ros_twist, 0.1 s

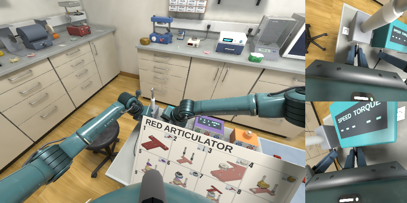R 529 -68 45, 36 30 -88, -34 -84 -43, 10. L 567 25 47, 32 -37 -87, -40 -89 23, 11. Base. Head 0 42. Camera 111 0 576, 74 0 -67, 0 -100 0

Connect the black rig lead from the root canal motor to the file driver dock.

right_twist: {linear: {x: 0.021, y: -0.011, z: 0.001}, angular: {x: 0.00, y: 0.00, z: 0.00}}
right_gripper: {position: 0.000}
left_twist: {linear: {x: 0.022, y: -0.012, z: 0.000}, angular: {x: 0.00, y: 0.00, z: 0.00}}
left_gripper: {position: 0.000}
cmd_vel: {linear: {x: 0.000, y: 0.000}, angular: {z: 0.00}}
head: {pan: 0.00, tilt: 0.00}
